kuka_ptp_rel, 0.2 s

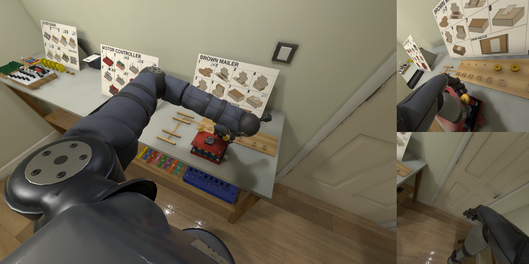R joints -9 64 54 127 78 -105 15, 357 -452 331, 0 0 -100, 100 0 0, 96, tips 15 -12 123, 21 106 124, 4 106 125, -13 107 122, -28 104 102. L joints 80 36 -101 108 52 -102 137, 502 204 92, -1 -2 -100, -47 -88 2, 29, tips 15 -25 124, 24 -69 125, 6 -69 125, -10 -40 66, -21 -39 59. Torso joints 740. Base. Head 38 50. Camera 110 48 626, 50 40 -77, 62 -78 0

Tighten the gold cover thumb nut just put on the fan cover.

R: PTP_REL {A1 0.02, A2 0.02, A3 0.04, A4 0.11, A5 0.04, A6 -0.06, A7 0.10}
L: PTP_REL {A1 0.13, A2 0.36, A3 -0.05, A4 0.33, A5 -0.10, A6 0.42, A7 -0.64}
L: GRIP(15.4)
L: SET_thumb({thumb_x 0.0, thumb_y -4.6, thumb_z 0.0})
L: SET_index({index_x 0.0, index_y 4.5, index_z 0.0})
L: SET_middle({middle_x 0.5, middle_y 2.0, middle_z 0.0})
